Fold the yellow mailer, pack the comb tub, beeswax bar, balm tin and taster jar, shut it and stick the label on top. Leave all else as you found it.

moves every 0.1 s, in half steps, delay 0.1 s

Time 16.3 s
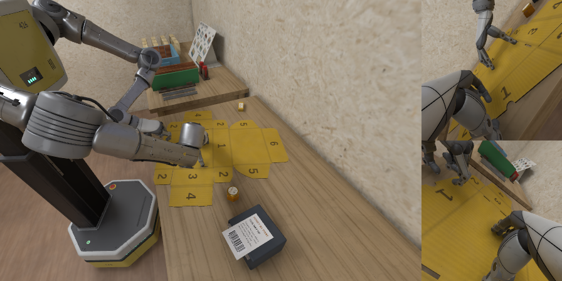C542 R480649397511599504500496600103t509489633i525612635m507612635r489613631e430549319 L434649418520595525402521497019t516475622i518426623m506453580r489457571e420580487

Rm499501501 Lt500501500r500500501
Rt500503501 Li500499500m499500500
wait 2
Rm499501501
Rt500503501
hold
Rm499501501
Rt500504501
hold
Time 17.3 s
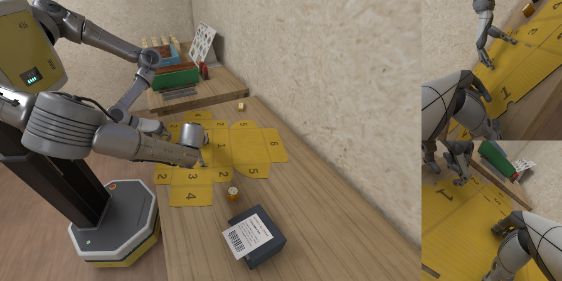C542 R480649397511599504500496600103t509489633i525612635m507613635r489613631e430549319 L434649418519595524402521497022t515476622i517423624m506453580r489457572e420580487

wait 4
L501500502
hold
Rt501505501
hold
hold
R498520501 L503506501
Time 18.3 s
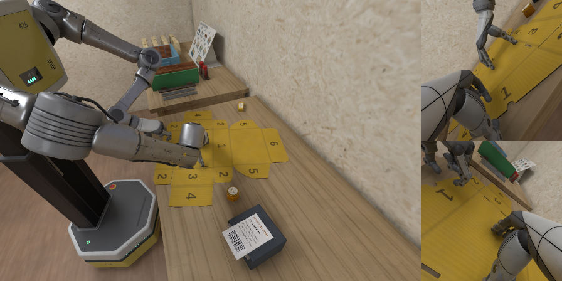C542 R480649396511599504500496600103t509489632i525613635m507613635r489613631e430549319 L434649418519595524402521497022t515476622i517423624m506453580r489457572e420580487

R498528501 L505512501
Rt501506502m498501501 L504512502
R497528499t501507502 L505508501
Rt501508502 L505504501
Rt501507501m498501501 L507502500
